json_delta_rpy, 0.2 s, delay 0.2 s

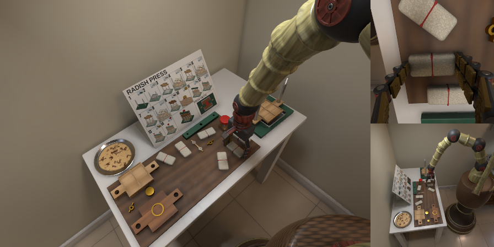R 511 174 30, 0 1 -100, 78 62 0, 81. Camera 47 335 801, 62 6 -78, -1 -100 -8

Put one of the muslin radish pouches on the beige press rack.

{"arm": {"position": {"x": 13.2, "y": -14.2, "z": 36.4}, "grip": 0.61}}
